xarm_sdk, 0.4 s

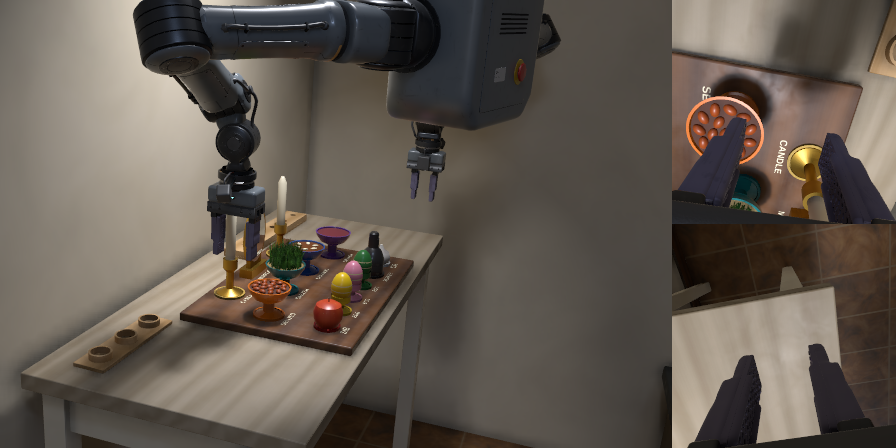R 280 -480 115, 0 0 -100, -97 -26 0, 38. L 284 298 155, 0 0 -100, 97 25 0, 57. Base. Camera -578 1336 634, 50 -81 -30, -84 -54 7
right.set_servo_cartesian([279.9, -480.3, 115.0, -179.9, 0.1, -75.0])
right.set_gripper_position(345)
left.set_servo_cartesian([284.4, 298.2, 155.5, 179.9, 0.0, 104.5])
left.set_gripper_position(513)
base.move(0.0, 0.0, 0.0)

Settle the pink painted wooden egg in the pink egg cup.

right.set_servo_cartesian([279.4, -480.8, 114.7, -180.0, 0.0, -75.0])
left.set_servo_cartesian([287.5, 396.1, 134.7, 180.0, -0.1, 105.0])
base.move(-0.2, 0.1, 0.0)
